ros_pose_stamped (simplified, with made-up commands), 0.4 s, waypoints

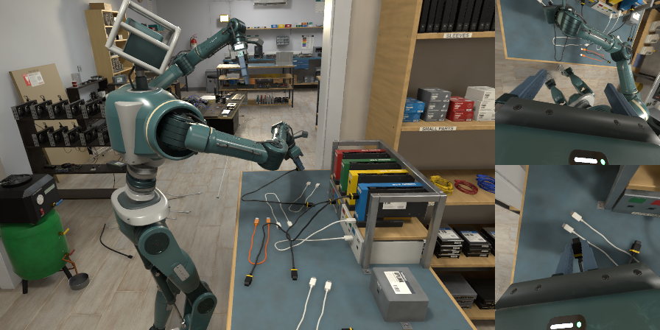R 637 -132 937, 47 -11 -87, -24 -97 0, 17. L 453 10 1329, -9 -43 -90, -59 -71 40, 110. Base. Camera -287 -1109 1514, 51 77 -39, 83 -56 -3
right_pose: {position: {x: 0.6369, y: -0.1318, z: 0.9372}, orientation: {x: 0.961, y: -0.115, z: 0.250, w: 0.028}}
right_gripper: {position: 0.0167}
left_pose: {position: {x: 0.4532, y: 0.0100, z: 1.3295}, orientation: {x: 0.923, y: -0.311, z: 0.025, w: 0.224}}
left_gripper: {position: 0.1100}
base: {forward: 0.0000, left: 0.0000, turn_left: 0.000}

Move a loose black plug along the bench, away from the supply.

right_pose: {position: {x: 0.6531, y: -0.0443, z: 0.9107}, orientation: {x: 0.965, y: 0.044, z: 0.260, w: -0.011}}
right_gripper: {position: 0.0000}
left_pose: {position: {x: 0.4529, y: 0.0098, z: 1.3293}, orientation: {x: 0.923, y: -0.311, z: 0.024, w: 0.224}}
base: {forward: -0.0006, left: 0.0002, turn_left: 0.000}
